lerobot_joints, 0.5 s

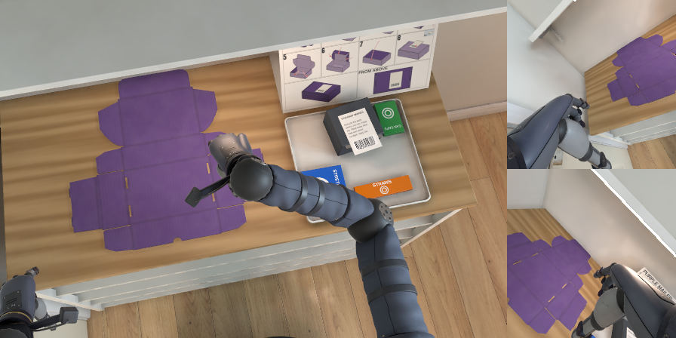R joints 72 19 -44 96 38 -108 46, 605 -96 1080, 0 0 -100, 100 0 0, 72, tips 15 -12 123, 15 105 124, 6 44 75, -10 40 66, -21 39 60. L joints 42 41 -2 117 46 -114 21, 510 338 1055, 0 0 -100, -100 0 0, 72, tips 15 12 123, 15 -105 124, 6 -44 74, -10 -40 66, -22 -39 60. Torso joints 665. Base. Camera 257 0 2115, 29 -14 -95, -41 -91 1
{"right_j1.pos": 72.1, "right_j2.pos": 19.1, "right_j3.pos": -44.0, "right_j4.pos": 96.3, "right_j5.pos": 38.4, "right_j6.pos": -108.2, "right_j7.pos": 46.4, "right_grip.pos": 75, "right_thumb_x.pos": 15.1, "right_thumb_y.pos": -12.3, "right_thumb_z.pos": 123.0, "right_index_x.pos": 15.2, "right_index_y.pos": 105.4, "right_index_z.pos": 123.7, "right_middle_x.pos": 6.2, "right_middle_y.pos": 43.8, "right_middle_z.pos": 74.6, "right_ring_x.pos": -9.6, "right_ring_y.pos": 39.8, "right_ring_z.pos": 66.3, "right_little_x.pos": -21.2, "right_little_y.pos": 38.6, "right_little_z.pos": 59.8, "left_j1.pos": 42.4, "left_j2.pos": 41.2, "left_j3.pos": -1.8, "left_j4.pos": 117.2, "left_j5.pos": 46.2, "left_j6.pos": -114.0, "left_j7.pos": 20.8, "left_grip.pos": 75, "left_thumb_x.pos": 15.2, "left_thumb_y.pos": 12.3, "left_thumb_z.pos": 123.0, "left_index_x.pos": 15.4, "left_index_y.pos": -105.4, "left_index_z.pos": 123.8, "left_middle_x.pos": 6.1, "left_middle_y.pos": -43.6, "left_middle_z.pos": 74.2, "left_ring_x.pos": -10.3, "left_ring_y.pos": -40.4, "left_ring_z.pos": 66.4, "left_little_x.pos": -21.8, "left_little_y.pos": -38.6, "left_little_z.pos": 59.9, "t1.pos": 665.0, "forward.pos": 0.0, "left.pos": 0.0, "turn_left.pos": 0.0}

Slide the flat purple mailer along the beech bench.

{"right_j1.pos": 72.2, "right_j2.pos": 18.9, "right_j3.pos": -44.0, "right_j4.pos": 97.0, "right_j5.pos": 38.5, "right_j6.pos": -108.8, "right_j7.pos": 46.9, "right_grip.pos": 75, "right_thumb_x.pos": 14.9, "right_thumb_y.pos": -12.0, "right_thumb_z.pos": 123.1, "right_index_x.pos": 15.5, "right_index_y.pos": 105.7, "right_index_z.pos": 124.2, "right_middle_x.pos": 6.1, "right_middle_y.pos": 43.8, "right_middle_z.pos": 74.6, "right_ring_x.pos": -9.8, "right_ring_y.pos": 39.9, "right_ring_z.pos": 66.1, "right_little_x.pos": -21.0, "right_little_y.pos": 38.7, "right_little_z.pos": 60.0, "left_j1.pos": 42.1, "left_j2.pos": 41.5, "left_j3.pos": -1.2, "left_j4.pos": 117.8, "left_j5.pos": 46.6, "left_j6.pos": -114.3, "left_j7.pos": 20.9, "left_grip.pos": 75, "left_thumb_x.pos": 15.1, "left_thumb_y.pos": 12.0, "left_thumb_z.pos": 123.1, "left_index_x.pos": 15.8, "left_index_y.pos": -105.7, "left_index_z.pos": 124.2, "left_middle_x.pos": 6.0, "left_middle_y.pos": -43.6, "left_middle_z.pos": 74.1, "left_ring_x.pos": -10.3, "left_ring_y.pos": -40.5, "left_ring_z.pos": 66.5, "left_little_x.pos": -21.2, "left_little_y.pos": -38.6, "left_little_z.pos": 60.3, "t1.pos": 665.0, "forward.pos": 59.5, "left.pos": -4.9, "turn_left.pos": -10.1}
